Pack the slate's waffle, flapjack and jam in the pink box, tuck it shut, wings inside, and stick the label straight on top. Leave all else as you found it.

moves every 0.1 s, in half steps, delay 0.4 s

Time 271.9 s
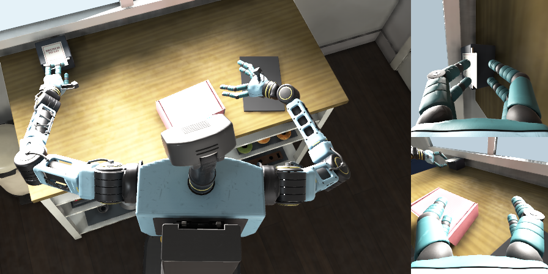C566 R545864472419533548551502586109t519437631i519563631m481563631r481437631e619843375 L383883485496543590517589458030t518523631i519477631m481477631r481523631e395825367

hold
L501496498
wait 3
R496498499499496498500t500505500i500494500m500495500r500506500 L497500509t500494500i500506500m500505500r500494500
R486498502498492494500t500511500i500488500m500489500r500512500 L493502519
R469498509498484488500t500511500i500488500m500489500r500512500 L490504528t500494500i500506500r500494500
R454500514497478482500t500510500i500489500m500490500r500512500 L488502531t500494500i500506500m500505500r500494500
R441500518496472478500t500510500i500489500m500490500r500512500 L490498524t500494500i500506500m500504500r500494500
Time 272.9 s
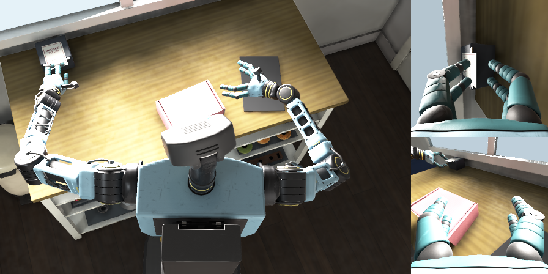C566 R545864472419533548551502586109t519437631i519563631m481563631r481437631e619843375 L383883485496543590517589458030t518523631i519477631m481477631r481523631e395825368

R432500518494468475500t500511500i500489500m500490500r500512500 Lt500494500i500506500m500505500r500494500
R427498520494466473500t500510500i500489500m500490500r500512500 Lt500494500i500506500m500505500r500494500
R427496520494464473500t500511500i500489500m500490500r500512500 Lt500494500i500506500r500494500
R425496520494464473500t500511500i500488500m500490500r500512500 Lt500494500i500506500m500505501r500494500
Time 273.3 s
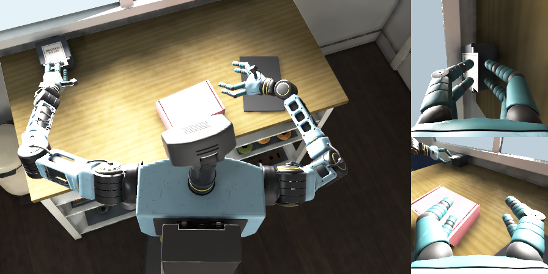C566 R542864474417537542546501589085t519449632i519551631m481552632r481450631e616842379 L382884489496543590517589458016t518516631i519484631m481482631r481517631e397823373

R427496522494464473500t500511500i500488500m500489500r500512500 L501496498t500497500m500501500
R429498521496466472500t500513500i500488500m500489500r500512500 L501494498t500495497i500508496m500508496r500493496
R434498518496468474500t500506500i500493500m500488500r500505500 L501490498t500490494i500514492m500514493r500487493
R448498514496474480500t500506499i500494499m500494499r500505499 L501480498t500487492i500518489m500519490r500484490
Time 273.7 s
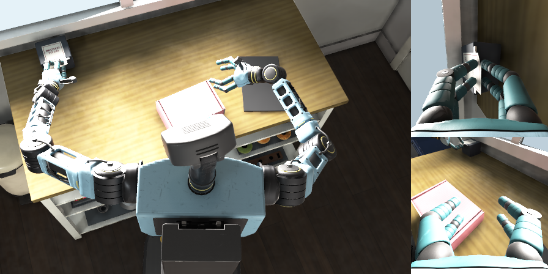C566 R530865477417550525529499596060t519462632i519538631m481541632r481463631e607839392 L381884491496543590517589458002t518508632i519490631m481487631r481510632e398822376

R462496507498482486500i500495499m500493499 L503468497
R480496502t500504499m500496499r500504499 L503446495t500490495m500517492r500486492
R491496498501496496500t500507498i500491497m500490497r500510497 L507422494m500516492
Rt500502500i500497500m500497500r500502500 L519400488500498500500
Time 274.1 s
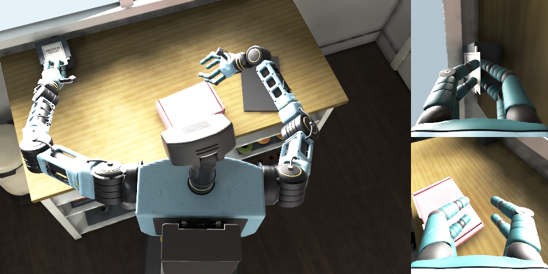C566 R519865480422562508509499600033t519476632i519526632m481528632r481476631e592832405 L381883491496543590517589458000t518506631i519493631m481489630r481504630e398822376

R503498497t500498501i500501501m500500501r500498501 L539398484
L575424473
Rr500497501 L607450466498498499500
L629472457
